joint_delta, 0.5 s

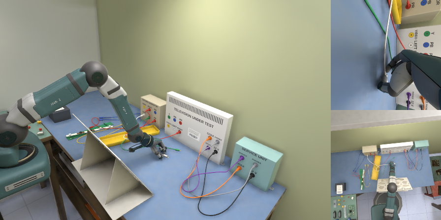R joints 11 55 103 -30 -53, 673 -138 1, 30 -55 -78, 88 48 0, 5, tips 18 32 106, 19 58 107, 6 44 66. Torso joints 623. Base. Camera 16 -795 720, 63 65 -43, 73 -68 5

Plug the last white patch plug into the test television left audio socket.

R500501500499500515t500490501i498509500m500499508
